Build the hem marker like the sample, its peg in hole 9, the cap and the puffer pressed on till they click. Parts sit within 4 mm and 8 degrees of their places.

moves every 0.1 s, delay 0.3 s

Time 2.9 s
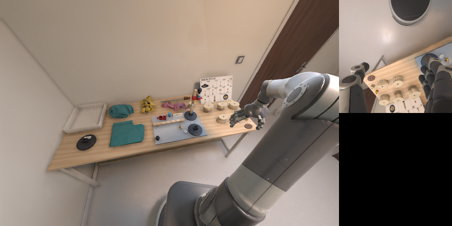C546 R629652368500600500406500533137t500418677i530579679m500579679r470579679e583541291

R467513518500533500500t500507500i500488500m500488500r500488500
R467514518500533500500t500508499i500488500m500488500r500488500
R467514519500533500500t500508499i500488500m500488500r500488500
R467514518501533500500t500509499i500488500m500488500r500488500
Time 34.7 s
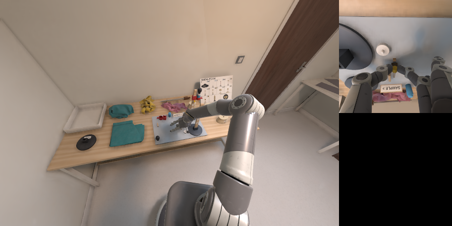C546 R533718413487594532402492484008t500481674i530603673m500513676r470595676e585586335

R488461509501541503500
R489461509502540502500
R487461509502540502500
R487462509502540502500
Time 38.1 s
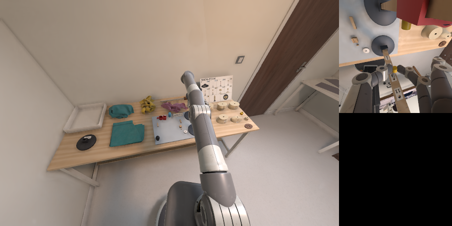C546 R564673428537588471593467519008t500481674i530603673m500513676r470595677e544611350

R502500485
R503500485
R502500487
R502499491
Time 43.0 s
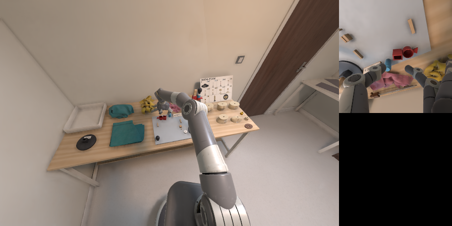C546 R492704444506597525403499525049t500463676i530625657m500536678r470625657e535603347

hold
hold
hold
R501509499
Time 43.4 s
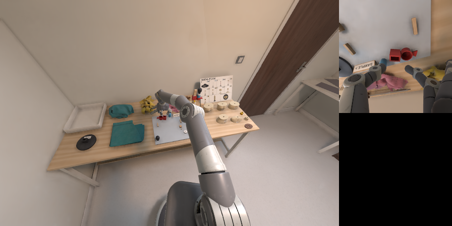C546 R490708446504597525401500515049t500463676i530625657m500536678r470625657e534608348

R501517499
R501522499e501513501
R501521499501500500500t500504500m500496500e502512502
R501518499e501510501
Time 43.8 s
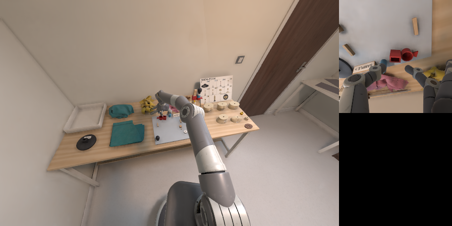C546 R491712446504597525401500516049t500463676i530625657m500536678r470625657e534610349

R500513499t500501500m500499500e499508501
R500506500t500508498i500497502m500488497r500499501e500505501
R500502500t500502500i500501500m500498500r500500499
Rt500510498i500497502m500485496r500498501
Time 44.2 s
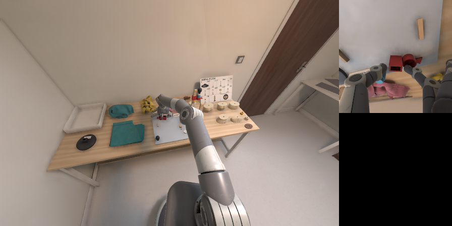C546 R491720446504597526401500516043t500466676i530625657m500532678r470625657e534615349

Rt500520494i500495504m500471489r500496504
Rt500531488i500492506m500456478r500495504
Rt500530487i500492506r500494505
Rt500531487i500492506m500457478r500493506
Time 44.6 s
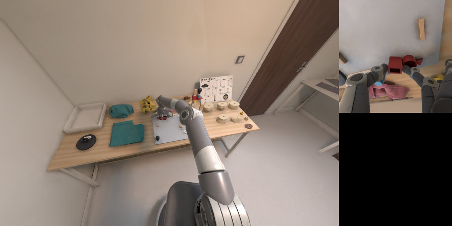C546 R491720446504597526401500516032t500470675i530622659m500525676r470620661e534616349

Ri500492505m500456477r500492506
Ri500492505
Ri500492505
R500499500i500493504
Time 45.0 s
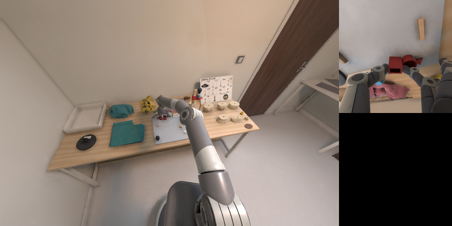C546 R491720446504596526401500516029t500473674i530612667m500525676r470612668e534615349

R500493500i500493504
R501484499i500493504
R508472496
R517463492500499500500t500529488i500495503
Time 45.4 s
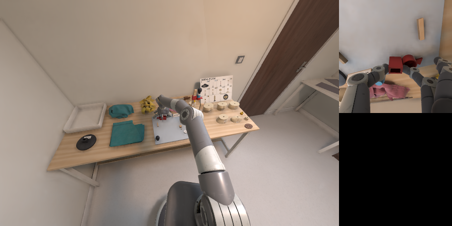C546 R491719446504597526401500516029t500473674i530604671m500525676r470609670e534615349

R527457488500498500500
R534455484499497500500
R536454483499497500500e539455485
R536454483499497500500
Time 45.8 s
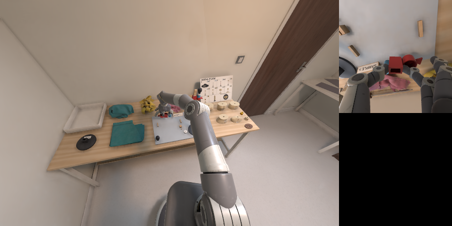C546 R496706444504596527401500514029t500473674i530597675m500525676r470609670e539604348

R536455483499497501500
R536455483499497501500
R536454483499498500500
R537454483499498500500
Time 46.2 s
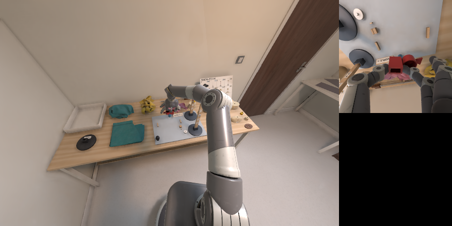C546 R512686436502596527400500510029t500473674i530596676m500525676r470609670e556583342

R536455483499497500500
R536455483499497500500e524474470
R536454483499497500500
R536454483499497500500
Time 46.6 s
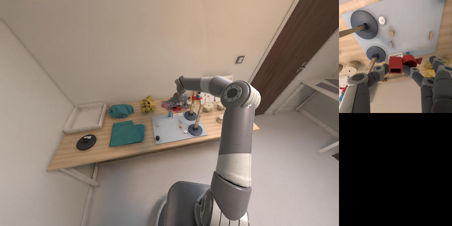C546 R530664428501596527400499505029t500473674i530596676m500525676r470609670e571563326

R536454483499498500500
R536455483499497501500
R537460483499494501500
R539468483500492501500e518490472
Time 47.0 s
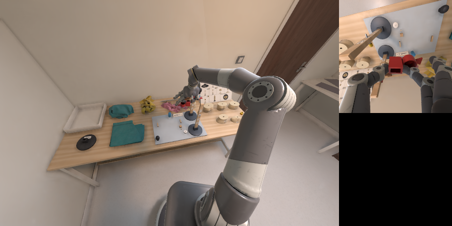C546 R546644421500596527400499501029t500473674i530596676m500525676r470609670e579552312

R538484484500488501500e523497477
R533499487500485501500
R519504494500490501500
hold
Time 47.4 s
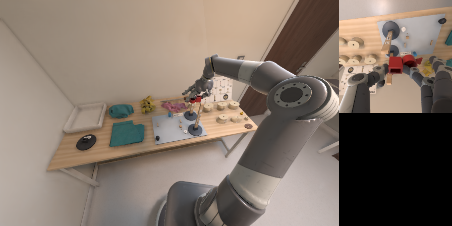C546 R561630414496596527400498491029t500473674i530596676m500525676r470608670e585547302

R499499500
hold
hold
R500500500
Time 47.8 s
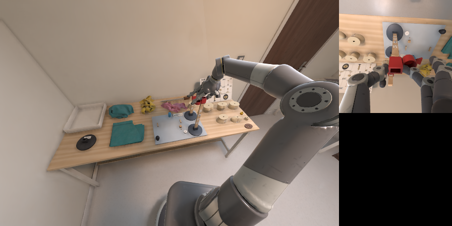C546 R567631412491596527402497479029t500473674i530596676m500525676r470608670e592548298

hold
hold
R501502500499500500500
R501505501
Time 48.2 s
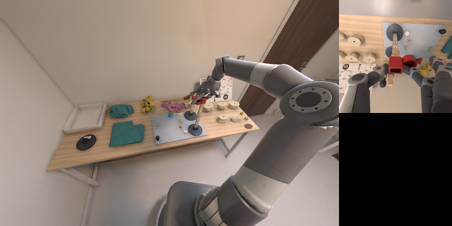C546 R567631412492596526402497479029t500473674i530596676m500525676r470608670e591548298

R500507502499500501500
R499508501499500501500
R500510500
R501514500
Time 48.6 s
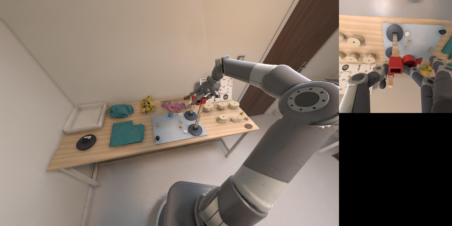C546 R567633412491596525402497479029t500473674i530596676m500525676r470608670e592549298

R501524500
R500533500
R500538500
R500539499
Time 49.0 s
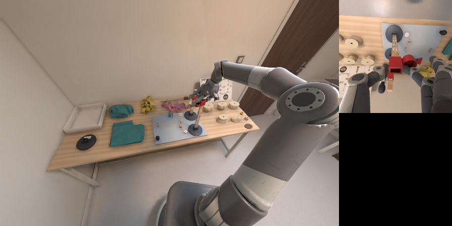C546 R567638412491596525402496479029t500473674i530596676m500525676r470608670e593551300

R500537499e509513509
R500531499
R500520499
R500510500
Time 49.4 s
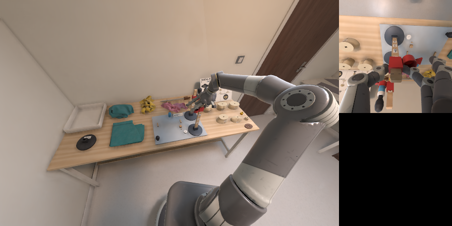C546 R567657412491597525402496479029t500473674i530596676m500525676r470608670e596556305

hold
hold
hold
hold
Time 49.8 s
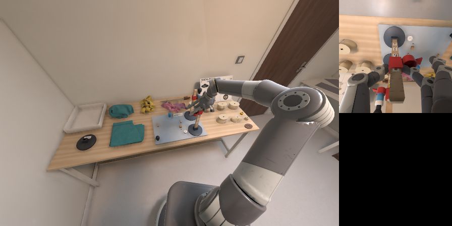C546 R567662412491596525402496479029t500473674i530596676m500525676r470608670e597558307

R500502499
R500501500t500522492i500499500m500464484
R500501500t500508498m500487496
Rt500499500i500501500m500501500
Rt500498500i500501500m500502500
Rt500497500m500502500
hold
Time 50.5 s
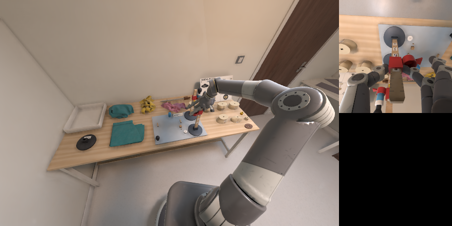C546 R567662412491596525402496479030t500473674i530595676m500526677r470608670e597558307

hold
hold
R500499499t500496500i500503498m500504500r500502499
R501497495t500495501i500516491m500505501r500508494
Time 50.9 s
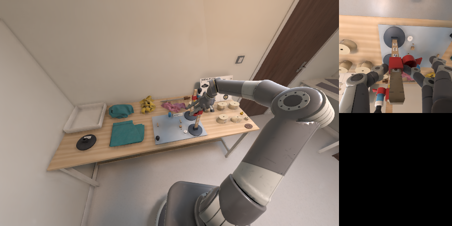C546 R567663412491596525402496479035t500470675i530596676m500529677r470608670e597558307

R502494490t500495501i500517490m500505501r500511492
R501492482500502500500t500496501i500516490m500504501r500509494
R496492477500505500500i500514490
R484499478501513500500i500511491r500506495
